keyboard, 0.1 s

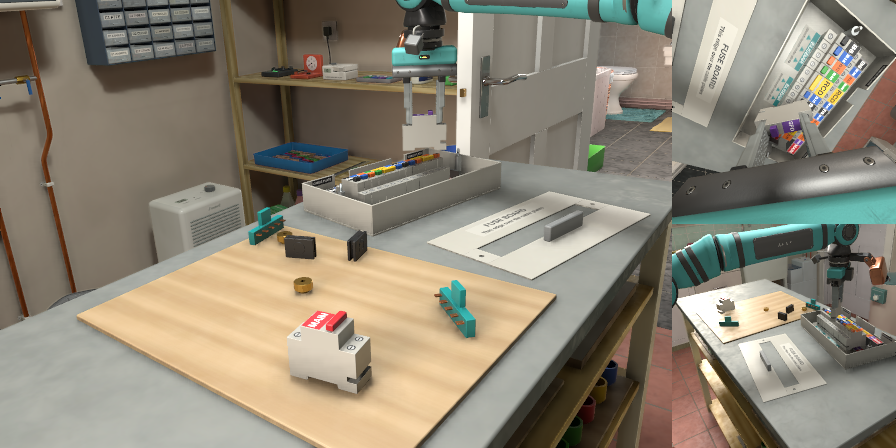R 149 213 1093, 0 100 0, -99 0 10, 42. Base. Camera 377, -2 35 94, 100 6 0

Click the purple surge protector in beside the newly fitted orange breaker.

> d7 w14 e7 x10
